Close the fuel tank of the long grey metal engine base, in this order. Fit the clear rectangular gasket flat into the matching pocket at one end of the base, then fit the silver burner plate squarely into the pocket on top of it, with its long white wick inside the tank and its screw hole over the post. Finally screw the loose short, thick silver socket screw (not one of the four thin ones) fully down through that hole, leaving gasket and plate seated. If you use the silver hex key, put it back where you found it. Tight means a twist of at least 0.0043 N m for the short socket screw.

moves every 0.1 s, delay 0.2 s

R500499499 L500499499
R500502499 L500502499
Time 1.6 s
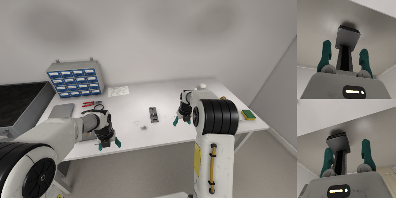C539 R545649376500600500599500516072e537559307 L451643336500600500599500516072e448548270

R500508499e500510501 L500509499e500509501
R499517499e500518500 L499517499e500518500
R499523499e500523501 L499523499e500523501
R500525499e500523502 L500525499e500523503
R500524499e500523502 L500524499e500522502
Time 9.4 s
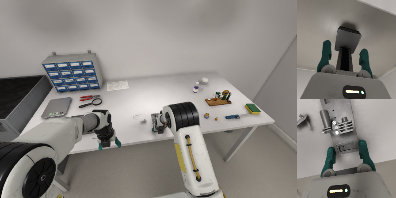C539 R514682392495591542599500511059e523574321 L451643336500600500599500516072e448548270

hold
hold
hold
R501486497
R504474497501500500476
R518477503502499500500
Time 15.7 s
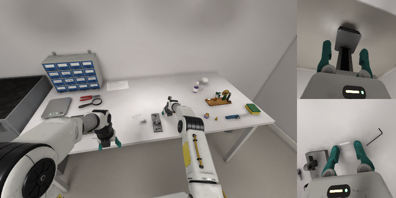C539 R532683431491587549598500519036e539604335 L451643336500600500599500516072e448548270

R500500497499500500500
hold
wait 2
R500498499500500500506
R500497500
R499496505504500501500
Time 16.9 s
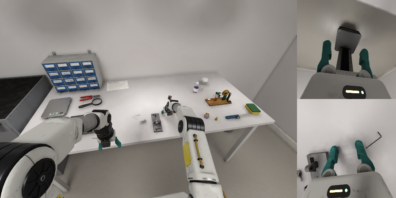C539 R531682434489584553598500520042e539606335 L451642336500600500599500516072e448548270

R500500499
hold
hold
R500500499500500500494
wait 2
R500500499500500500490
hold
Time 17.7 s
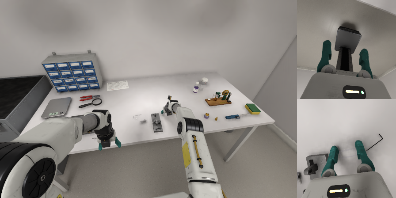C539 R531683435489584553598500520042e539607335 L451643336500600500599500516072e448548270

R500500499500500499503
R500500494498501499500
R502501484494501498500
R504501477490501498500
R505501474489501498500
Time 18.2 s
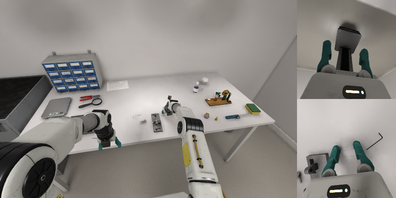C539 R531683432490586551598500519036e539605335 L451643336500600500599500516072e448548270

R504501474489500497500
R504501474489500497500
R503501480491500498500
R502501489495500499500
hold
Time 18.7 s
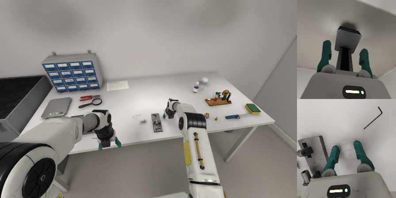C539 R533683421494594535598500518036e539597333 L451643336500600500599500516072e448548270

hold
hold
hold
R500499498499500500506
R500497500500500500500
R499496505504501501500
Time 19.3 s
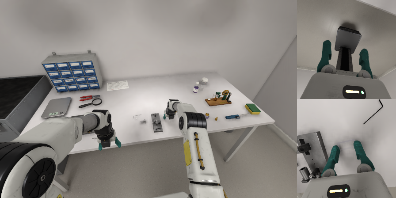C539 R533683420494594533598500518036e539597333 L451643336500600500599500516072e448548270

R498495511508501501500
R498498511507501501500
R498500509
R499501505
R499502501
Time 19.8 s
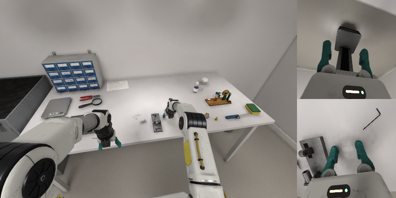C539 R533682424493591540599500517042e539598333 L451642336500600500599500516072e448548270

hold
hold
hold
R500500499500500500496
hold
hold
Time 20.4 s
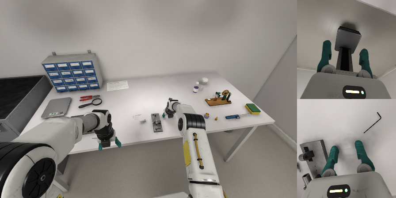C539 R533683425493591540599500517042e539599334 L451643336500600500599500516072e448548270

hold
R500500499500500500496
hold
R501500496498500499500
R502500488495500499500
R503501482493500499500
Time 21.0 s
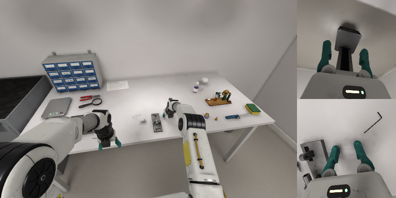C539 R533683425493591540599500517036e539599334 L451643336500600500599500516072e448548270

R504501479492500498500
R504501479492500498500
R503501480492501499500
R503501480492501499500
R503501480492500498500
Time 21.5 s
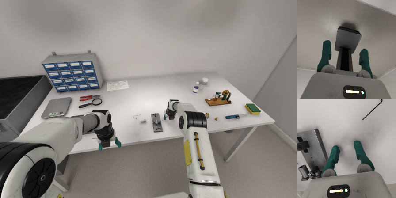C539 R534683416495596529599500517036e539594332 L451643336500600500599500516072e448548270

R503501484493500499500
R501501491
hold
hold
R500500498
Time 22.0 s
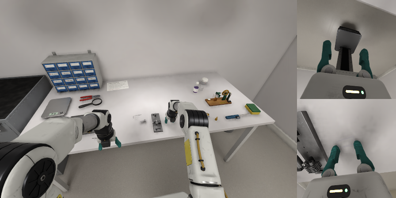C539 R535683410497598519599500516036e539592332 L451643336500600500599500516072e448548270

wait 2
R500499498500500500506
R499497500501499500500
R498496507505497501500
R497495515509495501500
R498498516508496501500
R498501513
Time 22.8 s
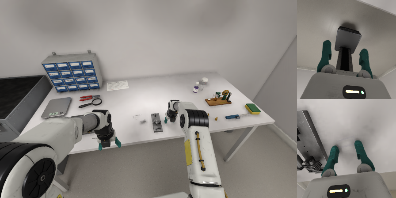C539 R535682411495597523598500519042e540592332 L451642336500600500599500516072e448548270

R499502507
R499501502500499500500
R500500499
R500500499
hold
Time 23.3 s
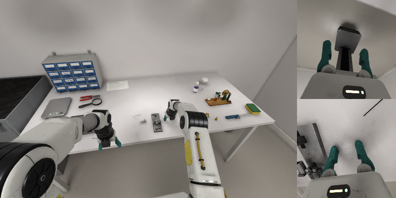C539 R534683416494596527597500522042e540595333 L451642336500600500599500516072e448548270

R500500499500500500494
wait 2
R500500499500500500490
hold
R500501499500500500504
R500501498
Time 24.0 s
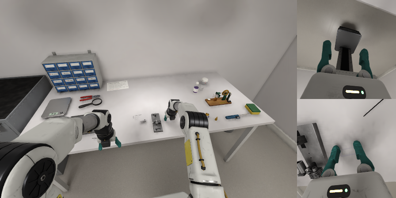C539 R534683416494596527597500522032e540595333 L451642336500600500599500516072e448548270

R501501490497501499500
R503501480493502498500
R504501475490503498500
R504501474490503498500
R504501475490502498500
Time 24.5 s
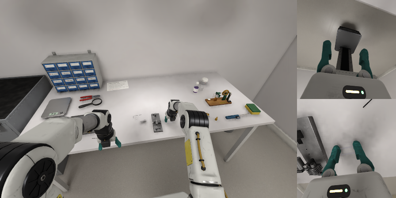C539 R535683410496598520598500520032e540592332 L451643336500600500599500516072e448548270

R504501476490502498500
R503501485
R501501493497500499500
hold
hold
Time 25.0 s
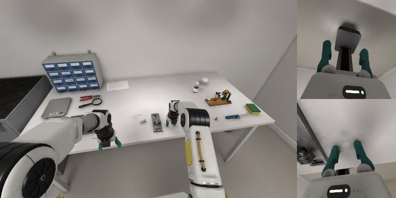C539 R537683402498600508599500517036e539589331 L451643336500600500599500516072e448548270

hold
hold
R500499498500500499506
R500498499501500500500
R498497505504498501500
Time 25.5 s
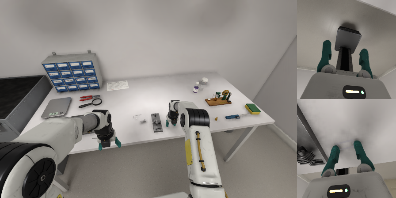C539 R537683402499600507599500517036e539589331 L451643336500600500599500516072e448548270

R497496511508496501500
R497497512
R497500509503499500500
R498502504
R499502501
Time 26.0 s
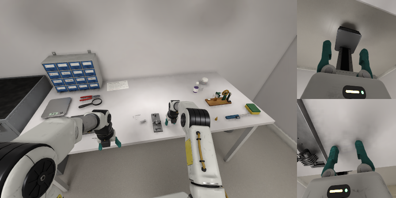C539 R536683406497599514598500520042e539590331 L451642336500600500599500516072e448548270

hold
R500500499500500500494
hold
hold
hold
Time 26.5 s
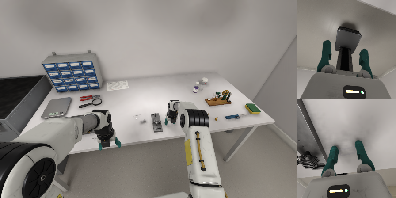C539 R535683406497599515598500521037e539591331 L451643336500600500599500516072e448548270

R501500496
R502500491498501500500
R502500486496501499500
R502501484495501499500
R502501484495501499500
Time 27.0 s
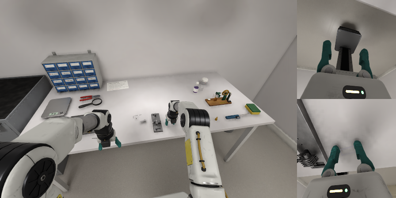C539 R536683404498599512598500520036e539589331 L451643336500600500599500516072e448548270

R503500485496502499500
R503500484496501499500
R503500483496501499500
R503501482496501499500
R503501482495501500500
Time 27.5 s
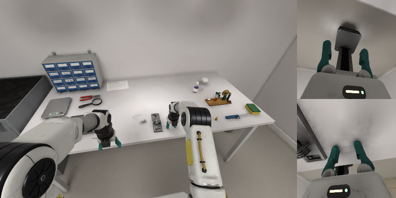C539 R537683396500600505598500518036e539585329 L451643336500600500599500516072e448548270

R502501484496501500500
hold
hold
hold
hold
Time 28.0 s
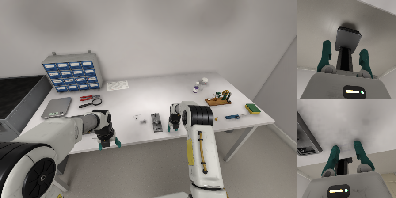C539 R538683391500600501599500517036e539583328 L451643336500600500599500516072e448548270

hold
R501500494
R501500490
R502501487
R502501487
R502501487
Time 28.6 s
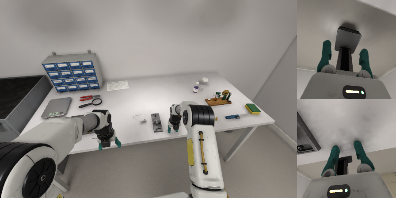C539 R539683388500600501599500517036e539581327 L451643336500600500599500516072e448548270

R502501488
R502501490
R501501491
R501501492
R501501493
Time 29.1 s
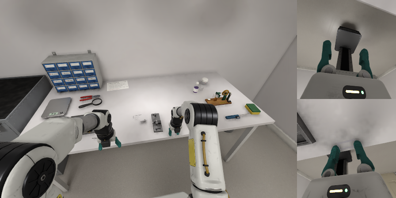C539 R539683383500600501599499517036e540577325 L451643336500600500599500516072e448548270

R501501495
hold
hold
hold
hold
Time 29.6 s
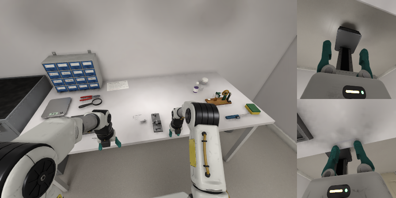C539 R540683381500600501599500517036e540577324 L451643336500600500599500516072e448548270

R500499498499500500506
R500498499
R499497504500503500500
R499496508501505500500
R499498508
R499500506
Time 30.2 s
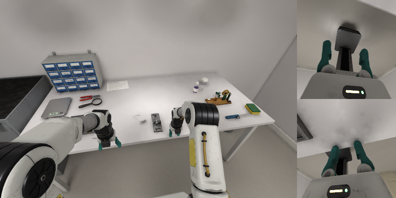C539 R539683382500600500599500514042e539577325 L451642336500600500599500516072e448548270

R499502503
hold
R500501499
R500500499500500500494
hold
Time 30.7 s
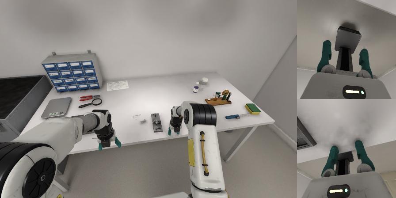C539 R539683384500600500599500513042e539579326 L451643336500600500599500516072e448548270

hold
hold
hold
hold
hold
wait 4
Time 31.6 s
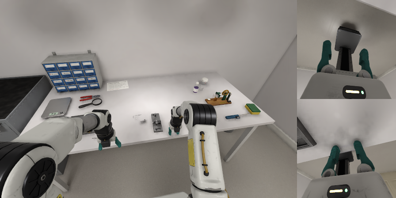C539 R539683384501600500599499513036e539579326 L451643336500600500599500516072e448548270

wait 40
R500500498
R500500496500499501500
R501500494500498501500
R501500493500498500500
R501500494500498500500
R500500495499498500500
hold
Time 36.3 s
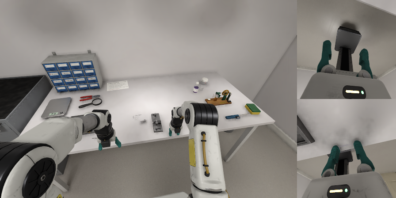C539 R540683382500600501599500516036e540577325 L451642336500600500599500516072e448548270

hold
R500500498
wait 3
R500500498
hold
hold
R500500498500500500511
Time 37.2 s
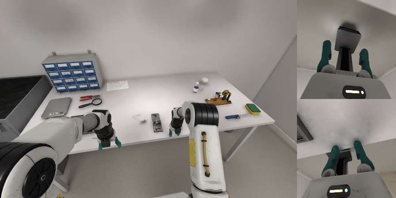C539 R540683382500600500599500517036e540577324 L451643336500600500599500516072e448548270

hold
hold
hold
hold
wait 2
R500497499
